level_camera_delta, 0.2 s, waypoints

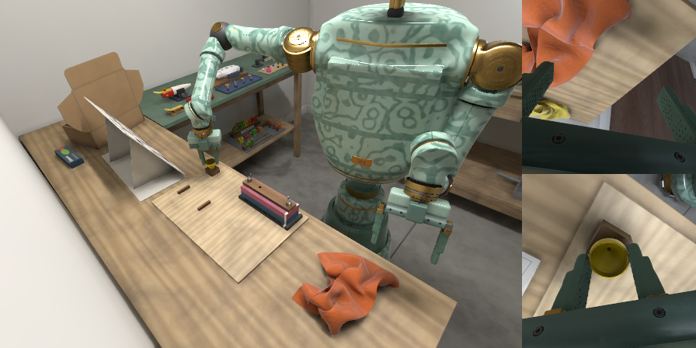R -233 613 865, 1 100 0, 100 -1 0, 39. L 276 534 387, -20 91 -37, 88 0 -48, 110. Base. Camera 677, -4 62 78, 100 7 0

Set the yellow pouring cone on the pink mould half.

R505458496500500500498 L500500500 B500500500
